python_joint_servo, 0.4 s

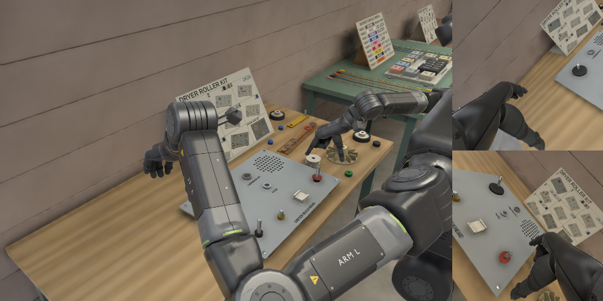R joints 38 67 -49 134 47 -68 43, 374 -220 108, 0 -1 -100, 94 34 0, 70, tips 15 -11 123, 15 104 124, 6 44 74, -10 40 66, -21 39 60. L joints 59 73 -29 108 82 -86 14, 438 380 304, 0 -1 -100, -97 25 0, 96, tips 15 12 123, 21 -106 124, 4 -106 125, -13 -107 122, -28 -104 102. Torso joints 359. Base. Camera -49 795 774, 55 -65 -52, -77 -64 -1
right.servo_j([0.670, 1.169, -0.858, 2.341, 0.815, -1.192, 0.746])
right.gripper.move(0.070)
right.move_thumb(0.015, -0.011, 0.123)
right.move_index(0.015, 0.104, 0.124)
right.move_middle(0.006, 0.044, 0.074)
right.move_ring(-0.010, 0.040, 0.066)
right.move_little(-0.021, 0.039, 0.060)
left.servo_j([1.027, 1.281, -0.506, 1.893, 1.424, -1.497, 0.245])
left.gripper.move(0.096)
left.move_thumb(0.015, 0.012, 0.123)
left.move_index(0.021, -0.106, 0.124)
left.move_middle(0.004, -0.106, 0.125)
left.move_ring(-0.013, -0.107, 0.122)
left.move_little(-0.028, -0.104, 0.102)
torso.move(0.359)
base.move(0.000, 0.000, 0.000)

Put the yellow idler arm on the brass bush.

right.servo_j([0.549, 1.474, -0.796, 2.250, 0.901, -0.931, 0.791])
right.gripper.move(0.042)
right.move_thumb(0.016, 0.009, 0.116)
right.move_index(0.015, 0.084, 0.116)
right.move_ring(-0.010, 0.040, 0.065)
right.move_little(-0.022, 0.040, 0.059)
